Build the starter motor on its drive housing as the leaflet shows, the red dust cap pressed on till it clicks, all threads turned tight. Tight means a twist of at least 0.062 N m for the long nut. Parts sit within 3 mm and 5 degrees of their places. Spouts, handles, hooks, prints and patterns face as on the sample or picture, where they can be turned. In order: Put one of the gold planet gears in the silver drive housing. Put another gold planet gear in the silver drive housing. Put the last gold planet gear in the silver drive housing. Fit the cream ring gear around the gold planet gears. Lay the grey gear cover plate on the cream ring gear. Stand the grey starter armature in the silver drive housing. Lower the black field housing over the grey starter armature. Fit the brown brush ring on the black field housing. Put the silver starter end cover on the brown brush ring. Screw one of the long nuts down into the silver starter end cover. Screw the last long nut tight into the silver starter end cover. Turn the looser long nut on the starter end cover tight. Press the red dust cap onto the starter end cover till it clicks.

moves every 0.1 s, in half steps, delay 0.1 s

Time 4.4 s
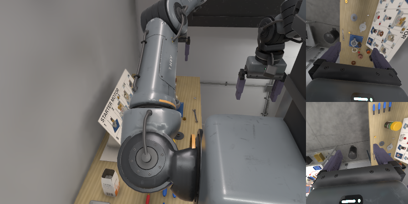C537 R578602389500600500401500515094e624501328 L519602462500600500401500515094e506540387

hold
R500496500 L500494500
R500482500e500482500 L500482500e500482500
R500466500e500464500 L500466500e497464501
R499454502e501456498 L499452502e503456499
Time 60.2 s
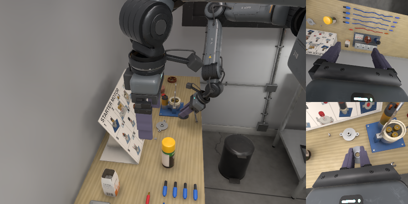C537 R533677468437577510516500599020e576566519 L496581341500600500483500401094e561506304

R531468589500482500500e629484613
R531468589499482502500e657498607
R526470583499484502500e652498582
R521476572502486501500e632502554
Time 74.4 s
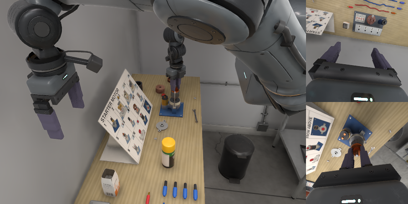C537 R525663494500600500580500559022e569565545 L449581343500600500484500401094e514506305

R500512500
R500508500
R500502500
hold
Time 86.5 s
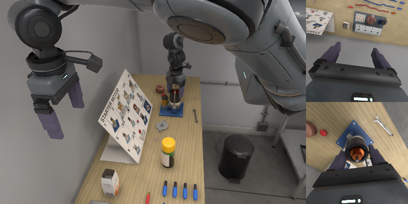C537 R525670494500600500572500431069e565565544 L449581343500600500484500401094e514506305

R500456500
R499438502
R501428503
R500428507500500500508
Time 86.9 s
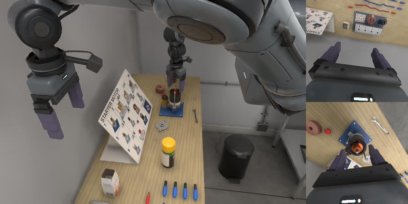C537 R525660495500600500572500431069e568562545 L449581343500600500484500401094e514506305

R499446523500504500500
R501472542500506500500
R501500562500508500500
R500522578501512498500
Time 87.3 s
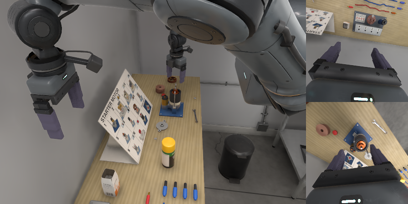C537 R525650503500600500570500428077e579559548 L449581343500600500484500401094e514506305

R499534589501514498500
R502536593500512500500
R502536593500512500500
R501538595500514500500
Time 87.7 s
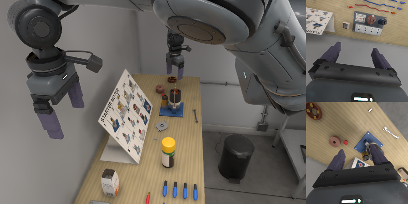C537 R526658523501600500562499422077e588561548 L449581343500600500484500401094e514506305

R501538595502514501500
R502538593502514501500
R500538592502514501500
R499536594502512501500e491498503
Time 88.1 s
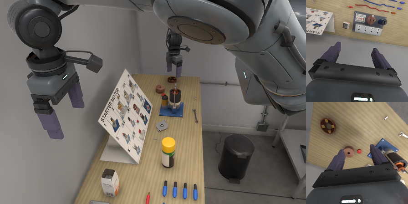C537 R526666542501600500554500416077e590562548 L449581343500600500484500401094e514506305

R501536595500512500500
R499536594500514500500
R502544586502514501500
R499550579502512501500
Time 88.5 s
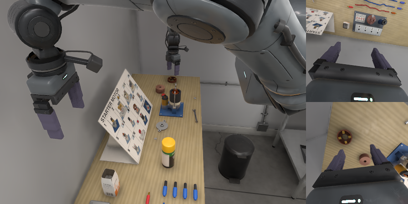C537 R527675565500600500545500410077e585563548 L449581343500600500484500401094e514506305

R501556559500508500500
R499558533
R501548516502502501500
R501530506
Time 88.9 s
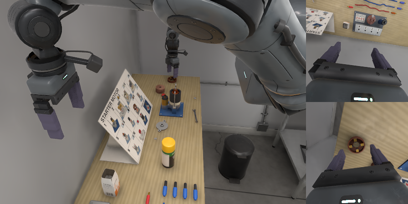C537 R527686574501600499541499409077e577567547 L449581343500600500484500401094e514506305

R500512500
hold
hold
R500500500
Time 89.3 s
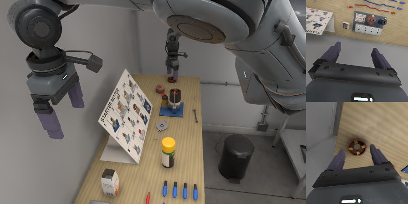C537 R527689574500600500541500409077e575569546 L449581343500600500484500401094e514506305

R500502500
R500508500
R500516500
R500526500
R500532500
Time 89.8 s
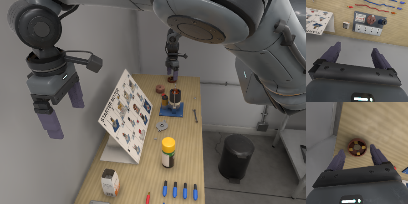C537 R527691574500600500541500409077e575570546 L449581343500600500484500401094e514506305

R500526500
R498516499e486502495
hold
hold
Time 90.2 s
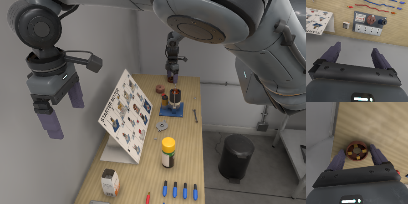C537 R527696574500600500541500409077e571573545 L449581343500600500484500401094e514506305

R502500501
R502500501500500500460
R500500500500500500460
R500500500500500500460
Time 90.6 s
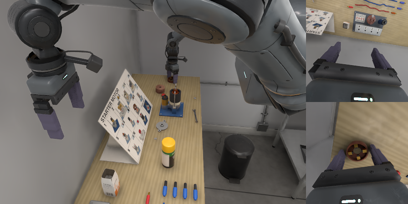C537 R527696574500600500541500409077e571572545 L449581343500600500484500401094e514506305

R500500500500500500460
R500500500500500500490
R500500500500500500490
R500500500500500500490
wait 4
R500490500
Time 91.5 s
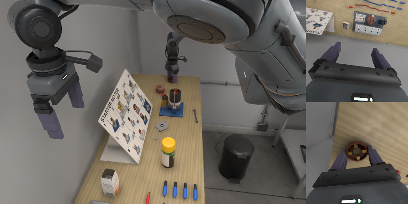C537 R527696574500600500541500409061e571572545 L449581343500600500484500401094e514506305

R499478497
R497464493
R492456483
R481462460500498500500
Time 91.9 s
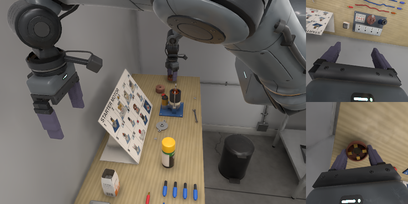C537 R526691573500600500541500409061e573570546 L449581343500600500484500401094e514506305

R470474438498494499500
R460482420498492499500
R457484410500494500500
R457486407500494500500
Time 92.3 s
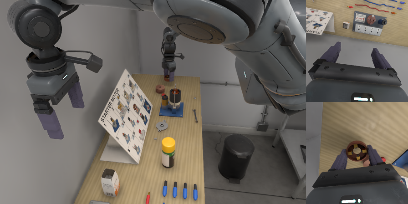C537 R519685558500600500544500410061e575567546 L449581343500600500484500401094e514506305

R457484410500492500500e468494493
R462486421500492500500e462492491
R469488432498494499500
R480492455
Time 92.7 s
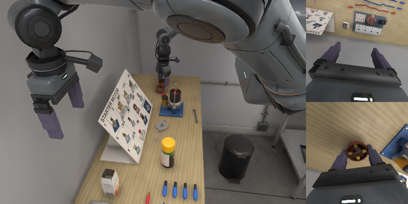C537 R510682540500600500549500413061e568566545 L449581343500600500484500401094e514506305

R489496473500498500500
R495498487
hold
hold
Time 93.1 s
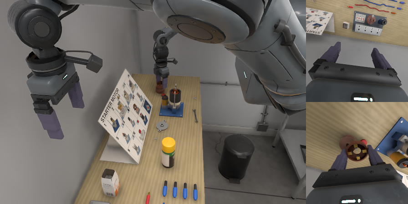C537 R508681534500600500550500414061e565566544 L449581343500600500484500401094e514506305

hold
B496499500
B485498500
B470496500
B456494500
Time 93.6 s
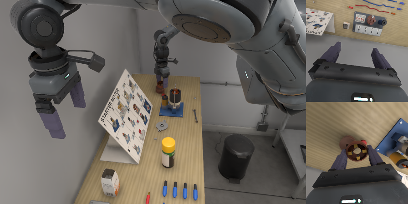C537 R509680535500600500550500414061e568566544 L452580343499600500484500401094e517506305

B448492499
B445492499
B448493500
B457494500
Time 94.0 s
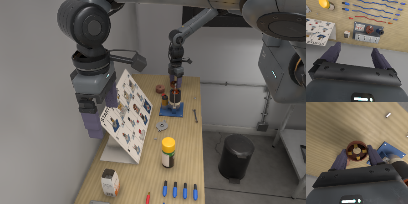C537 R532681534500600500550500413061e590566544 L474581343500600500483500401094e538506305

B469495500
B484498500
hold
hold
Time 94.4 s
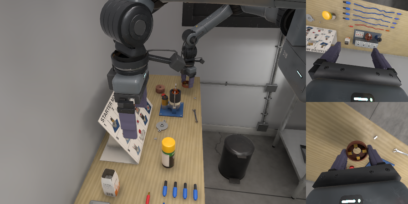C537 R548681534500600500550500414061e605566543 L489581342500600500483500401094e553506305

hold
hold
hold
R500490500
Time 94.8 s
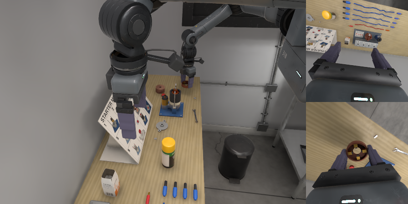C537 R546681534500600500550500414061e604566543 L488581342500600500483500401094e552506304

R498476499
R496454495
R493438485
R486426471500498500500
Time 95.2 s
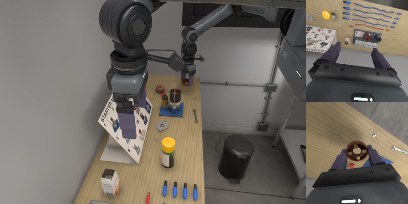C537 R546675533500600500550500414061e606564544 L488581342500600500483500401094e552506305

R477422455500496500500
R467430439498494499500
R462444425499494497500e451478483
R459458419501494498500e440480478
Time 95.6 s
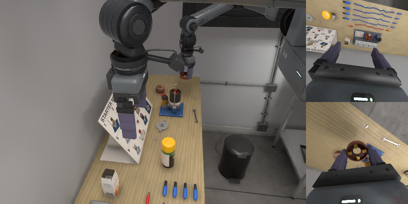C537 R540658522500600500553500415061e602558543 L488581342500600500483500401094e552506305

R457464415500492500500e438480474
R458468416498492499500
R458474423500494500500e439482468
R466494436500496500500e445488467
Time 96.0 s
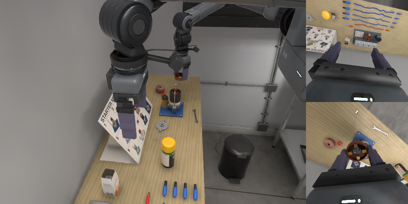C537 R531650506500600500557500418061e591555538 L488581342500600500483500401094e552506305

R477516453500496500500
R488540472
R495554487499498502500
R498546496
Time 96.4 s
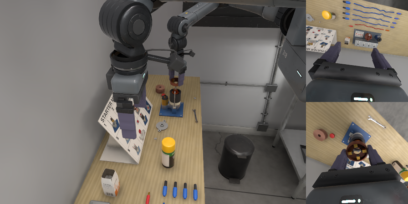C537 R526653495500600501559500420061e581555532 L488581342500600500483500401094e552506304

R498530499
R499514502
hold
hold
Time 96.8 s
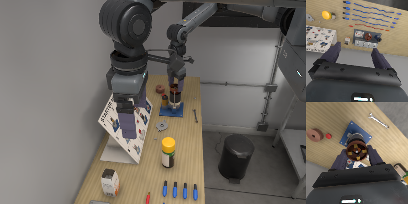C537 R525661494500600500560500420061e580559532 L488581342500600500483500401094e552506304

hold
hold
hold
R498500499
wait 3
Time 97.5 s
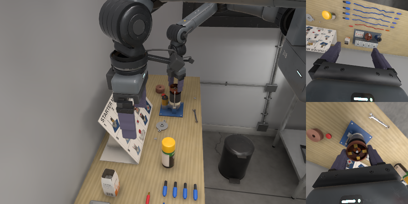C537 R525661494500600500560500420061e580559531 L488581342500600500483500401094e552506304

hold
R499504502
R499510502
R502514501
R500518500
R500520500
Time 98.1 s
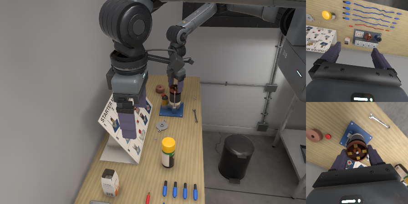C537 R525662494500600500560500420061e579560531 L488581342500600500483500401094e552506304

R501522498
R500520500
hold
hold
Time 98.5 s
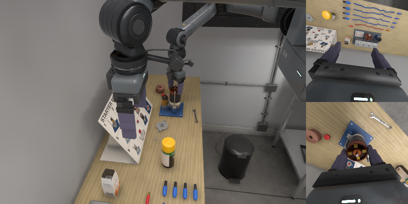C537 R525665494500600500560500420061e579562531 L488581342500600500483500401094e552506304

R502510501
R502506501
R502502501
R502500501500500500510
R500500500500500500507
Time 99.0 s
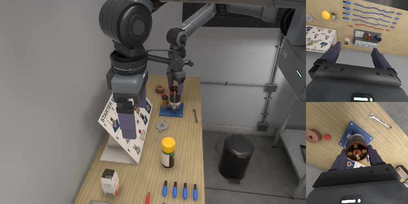C537 R525665494500600500560500420061e579562531 L488581342500600500483500401094e552506304

hold
hold
hold
hold
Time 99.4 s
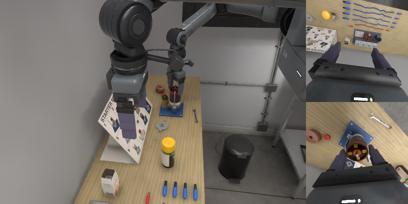C537 R525665494500600500560500420068e579562531 L488581342500600500483500401094e552506304

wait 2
R500488500
R500476500
R500458500e505474503 Le502500501
R499446497500502500500
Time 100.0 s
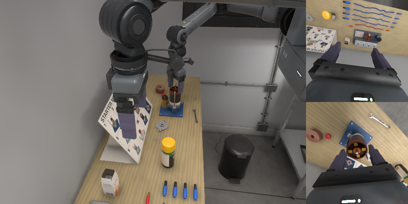C537 R525662494500600500560500420068e580560531 L488581342500600500483500401094e552506304

R495454489500506500500
R489472478501512498465
R478496461501520498500
R470512448500528500500
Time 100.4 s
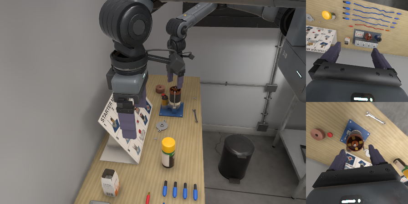C537 R523653491500600501554500416068e579556531 L488581342500600500483500401094e553506305

R470524438498532499500
R466526436500534500500
R465528435500536500500e453522448
R465532435499536502500e452522446
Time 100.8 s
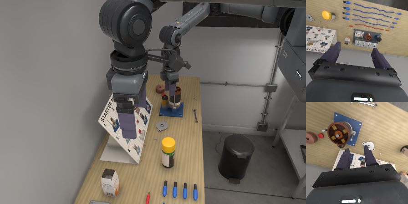C537 R516658478501600500531500405035e568560522 L488581342500600500483500401094e553506305

R465544435499536502500
R466558436500534500500
R473574448500528500500
R480586462502520501500
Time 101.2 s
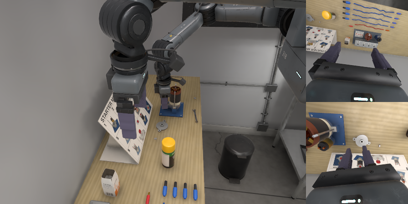C537 R508669464501600500505500400033e558567509 L488581342500600500483500401094e553506305

R490586479501512503500
R495574489499506502500e496540471
R498554499
R497532501
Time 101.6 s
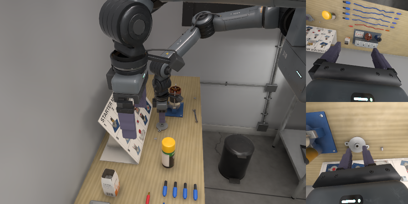C537 R506687459501600500497500400033e555579499 L488581342500600500483500401094e553506305

R501516503
hold
hold
R500506500
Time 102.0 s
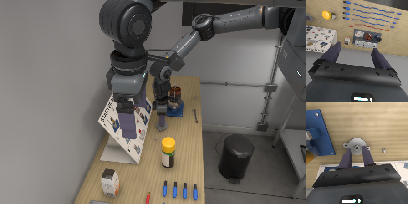C537 R506690459500600500497500400033e555581497 L488581342500600500483500401094e553506305

R500512500
R501520498
R501524498
R500520500
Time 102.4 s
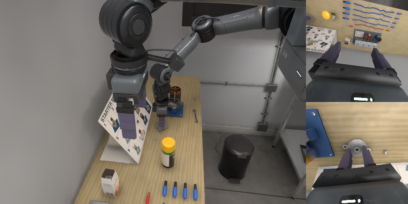C537 R506693459500600500497500400033e555583496 L488581342500600500483500401094e553506305

R500512500
R500506500
hold
hold
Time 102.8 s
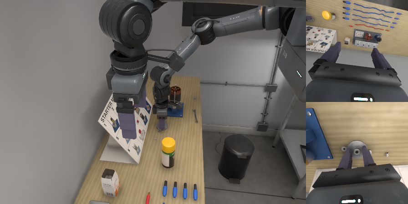C537 R506696459500600500497500400033e555585495 L488581342500600500483500401094e553506305

R499498502500500500466
hold
R500500500
hold
hold
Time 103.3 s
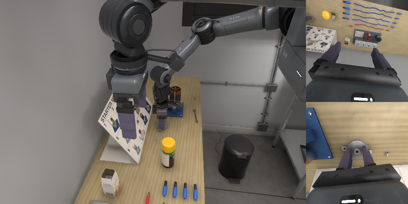C537 R506695460500600500497500400033e555585495 L488581342500600500483500401094e553506305

hold
hold
hold
R500488500
R500472500
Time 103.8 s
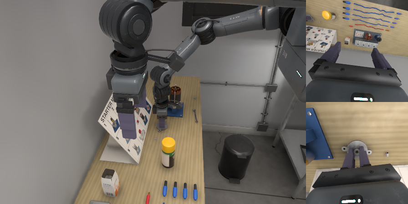C537 R506695459500600500497500400019e555584496 L488581342500600500483500401094e553506305

R497448501
R500428500e497454525
R501408503e500440532
R504398508500498500500
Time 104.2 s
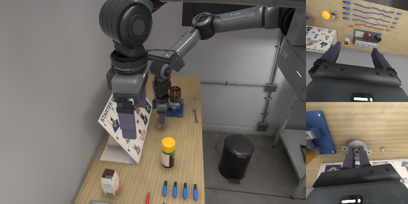C537 R506685459500600500497500400019e555578499 L488581342500600500483500401094e553506305

R510398521500496500500
R518404537501492498500
R529416556501490498500e531444558
R536432571500488500500e544436564 Le500498500
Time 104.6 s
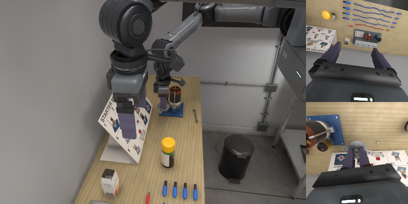C537 R508663464500600500500500400019e559566509 L488581342500600500483500401094e553506305

R543448583498484499500e555444569
R546460585499484497500 Le498502499
R544470581500484500500
R541484574500486500500
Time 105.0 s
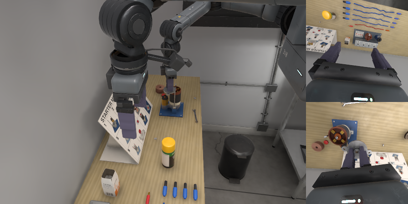C537 R517650481500600500511500401019e571555524 L488581342499600500483500401094e552506304

R529506556500490500500
R518530537501492498500e520508516
R509536518e505508506
R503528507e498508499
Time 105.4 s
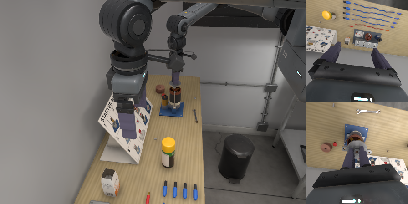C537 R525652493500600500520500402019e580555532 L488581342500600500483500401094e552506304

R502514501
R500504500
hold
hold
